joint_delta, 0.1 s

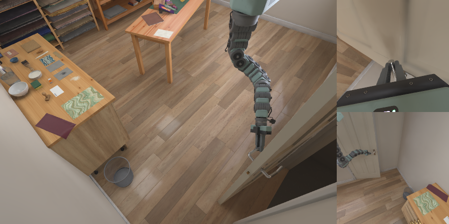R joints -43 3 -29 28 133 19 44, 510 486 1006, 64 50 -59, 10 70 71, 16. Torso joints 551. Base. Camera 1184 447 2069, -39 -43 -81, -69 72 -5

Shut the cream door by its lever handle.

R535508529466508468520485 B500500500
